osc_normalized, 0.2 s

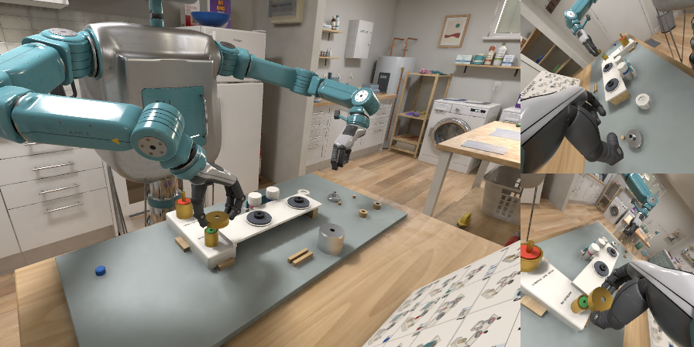R 493 -132 125, 1 2 -100, 12 99 2, 44, tips 15 16 124, 24 75 125, 6 75 125. L 512 317 121, 0 -2 -100, -18 98 -2, 23, tips 16 -20 107, 17 -73 107, 6 -44 74. Base. Camera 898 -439 436, -63 67 -39, 71 70 5

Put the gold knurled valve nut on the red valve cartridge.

[-0.249, 0.028, 0.101, -0.002, 0.004, 0.206, 0.40, 0.000, 0.000, 0.000, 0.000, 0.000, 0.000, 0.000, 0.000, 0.000, 0.000, 0.000, 0.000, 0.000, 0.000, 0.000, 0.51, 0.000, 0.000, 0.000, 0.000, 0.000, 0.000, 0.000, 0.000, 0.000, 0.000, 0.000, 0.000]
